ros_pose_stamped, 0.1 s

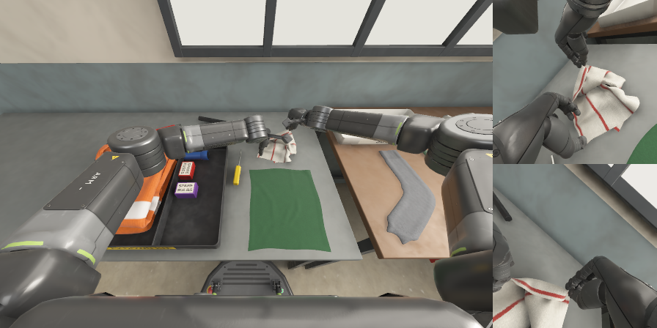R 672 -197 65, 26 5 -97, 95 16 26, 0, tips 15 42 124, 25 49 126, 5 42 122, -10 43 56, -22 42 51. L 575 -70 32, 2 0 -100, -96 29 -2, 39, tips 16 -19 124, 25 -74 126, 6 -74 126, -10 -41 63, -21 -40 57. Base. Head 0 50. Camera 96 -2 560, 60 0 -80, 0 -100 0
right_pose: {position: {x: 0.6722, y: -0.1971, z: 0.0648}, orientation: {x: 0.640, y: 0.757, z: 0.101, w: 0.084}}
right_gripper: {position: 0.0000}
right_thumb: {thumb_x: 0.0146, thumb_y: 0.0423, thumb_z: 0.1235}
right_index: {index_x: 0.0255, index_y: 0.0495, index_z: 0.1255}
right_middle: {middle_x: 0.0053, middle_y: 0.0419, middle_z: 0.1220}
right_ring: {ring_x: -0.0101, ring_y: 0.0426, ring_z: 0.0559}
right_little: {little_x: -0.0219, little_y: 0.0418, little_z: 0.0508}
left_pose: {position: {x: 0.5746, y: -0.0698, z: 0.0322}, orientation: {x: -0.595, y: 0.804, z: -0.005, w: 0.007}}
left_gripper: {position: 0.0393}
left_thumb: {thumb_x: 0.0157, thumb_y: -0.0194, thumb_z: 0.1244}
left_index: {index_x: 0.0254, index_y: -0.0737, index_z: 0.1263}
left_middle: {middle_x: 0.0058, middle_y: -0.0737, middle_z: 0.1257}
left_ring: {ring_x: -0.0103, ring_y: -0.0414, ring_z: 0.0634}
left_little: {little_x: -0.0215, little_y: -0.0405, little_z: 0.0568}
base: {forward: 0.0000, left: 0.0000, turn_left: 0.000}
head: {pan: 0.002, tilt: 0.874}

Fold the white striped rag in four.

right_gripper: {position: 0.0006}
right_thumb: {thumb_x: 0.0196, thumb_y: 0.0740, thumb_z: 0.1065}
right_index: {index_x: 0.0176, index_y: 0.0310, index_z: 0.1166}
right_middle: {middle_x: 0.0042, middle_y: 0.0310, middle_z: 0.1147}
right_ring: {ring_x: -0.0100, ring_y: 0.0425, ring_z: 0.0559}
right_little: {little_x: -0.0213, little_y: 0.0410, little_z: 0.0514}
left_pose: {position: {x: 0.5777, y: -0.0717, z: 0.0319}, orientation: {x: -0.594, y: 0.804, z: -0.006, w: 0.007}}
left_gripper: {position: 0.0465}
left_thumb: {thumb_x: 0.0157, thumb_y: -0.0162, thumb_z: 0.1243}
left_index: {index_x: 0.0251, index_y: -0.0782, index_z: 0.1260}
left_middle: {middle_x: 0.0061, middle_y: -0.0775, middle_z: 0.1261}
left_ring: {ring_x: -0.0103, ring_y: -0.0414, ring_z: 0.0654}
left_little: {little_x: -0.0213, little_y: -0.0405, little_z: 0.0579}
base: {forward: -0.0001, left: 0.0002, turn_left: 0.000}
